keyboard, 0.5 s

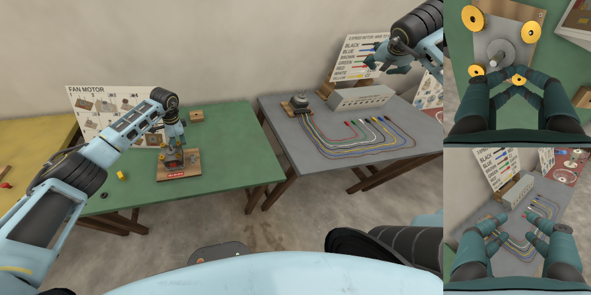R 520 203 494, 58 57 58, 71 0 -71, 28, tips 18 -22 131, 19 22 131, -19 22 131, -19 -23 131. L -185 507 415, -1 100 0, -36 0 93, 0, tips 21 5 127, 19 -8 128, -19 -5 128, -19 6 128. Base. Camera 1445, 0 79 61, 100 0 0

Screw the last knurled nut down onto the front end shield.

R> d1 x1 L> a7 f1 s3 e1 z5 thumb 0 8 3 index 0 -13 6 middle 0 -13 6 ring 0 12 6 B 0 0 -0.1
